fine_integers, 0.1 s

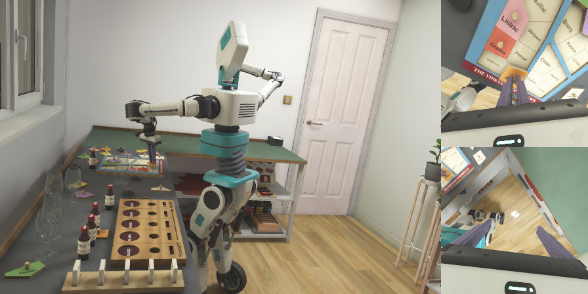R 281 -373 423, 0 0 -100, 0 -100 0, 128. L 443 120 57, -1 -24 -97, 100 -4 0, 11. Base. Camera -868 1524 614, 51 -83 -22, -83 -54 13
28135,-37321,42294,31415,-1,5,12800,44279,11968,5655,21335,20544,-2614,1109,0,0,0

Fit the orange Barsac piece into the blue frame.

28133,-37321,42292,31415,0,4,12800,44243,12287,5121,21239,20636,-2604,0,-8,-1,0
